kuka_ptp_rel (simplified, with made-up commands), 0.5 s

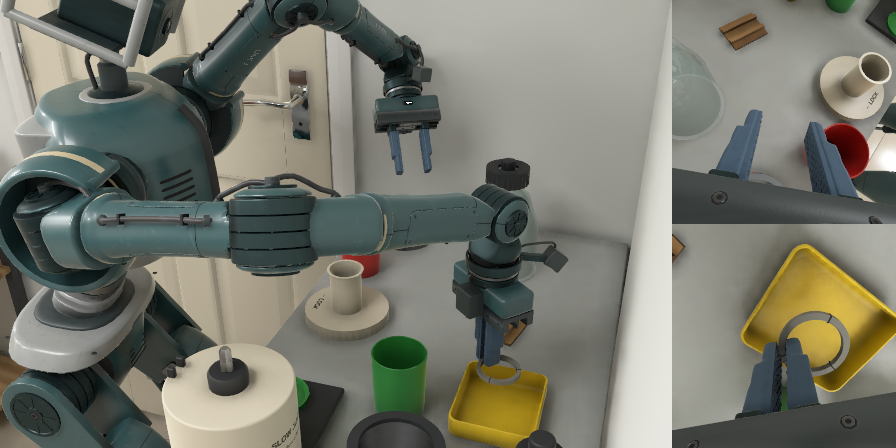R joints 103 20 -115 70 -71 76 8, 565 -129 75, 0 0 -100, 59 -81 0, 7. L joints 137 -19 134 113 79 90 -145, 432 232 188, 19 -64 -74, -95 -30 1, 38. Torso joints 315. Base. Camera 535 -954 697, -18 87 -46, 98 18 -4

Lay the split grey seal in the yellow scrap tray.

R: PTP_REL {A1 0.25, A2 0.60, A3 -1.46, A4 -0.46, A5 0.75, A6 -0.69, A7 -1.07}
R: GRIP(0.0)
L: PTP_REL {A1 0.12, A2 -0.06, A3 -0.05, A4 -0.03, A5 -0.07, A6 0.09, A7 0.14}
SET_torso({t1 -1.1})
